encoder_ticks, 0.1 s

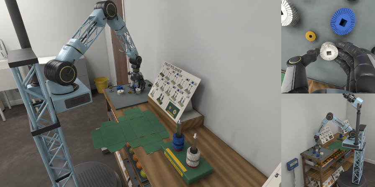R joints -19 49 -3 105 5 27 0, 681 188 40, 0 0 -100, 98 21 0, 52, tips 0 -36 175, 30 34 177, 0 39 178, -30 34 177. Torso joints 631. Base. Camera -86 -1053 740, 48 75 -45, 83 -56 -5
1827,2602,2010,3238,2106,2355,2053,52,0,-36,175,30,34,177,0,39,178,-30,34,177,631,0,0,2048

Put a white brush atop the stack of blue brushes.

1826,2589,2009,3243,2105,2362,2053,37,0,-30,174,30,31,177,0,30,177,-30,31,177,631,0,0,2048
